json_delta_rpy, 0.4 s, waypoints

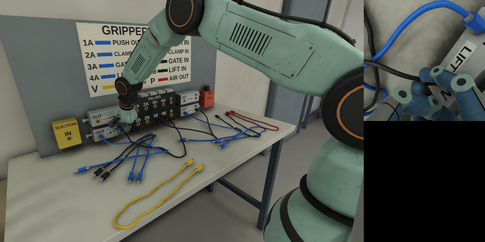R 703 112 56, 44 0 -90, 90 0 44, 16, tips 0 27 99, 10 -4 144, -9 -5 143. Base. Camera -57 398 413, 72 -59 -37, -63 -77 -1

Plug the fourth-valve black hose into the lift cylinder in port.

{"arm": {"position": {"x": 12.2, "y": 1.7, "z": 0.3}, "rotation": {"roll": 0.1, "pitch": -0.7, "yaw": 0.0}, "grip": 0.02, "thumb": {"thumb_x": 0.0, "thumb_y": 0.0, "thumb_z": 0.9}, "index": {"index_x": -8.2, "index_y": 9.5, "index_z": -0.7}, "middle": {"middle_x": 6.5, "middle_y": 8.4, "middle_z": -0.5}}, "base": {"forward": 0.2, "left": 0.0, "turn_left": 0.0}}
